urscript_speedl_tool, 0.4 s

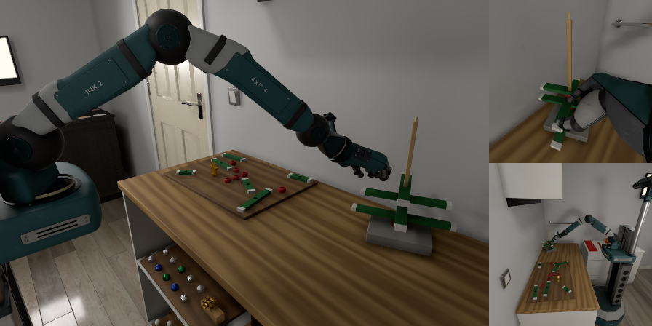R 321 330 754, 34 76 56, 86 -1 -52, 24, tips 15 20 124, 15 74 125, 6 44 74. Base. Camera 1322, -1 35 94, 100 4 0

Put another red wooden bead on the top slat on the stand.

speedl(in_tool([0.033, -0.259, 0.087, 0.22, 0.01, -0.24]), a=5)
rq_move(190)
set_thumb([0.000, 0.000, 0.000])
set_index([0.000, 0.000, 0.000])
set_middle([0.000, 0.000, 0.000])
set_base([0.000, 0.000, 0.000])
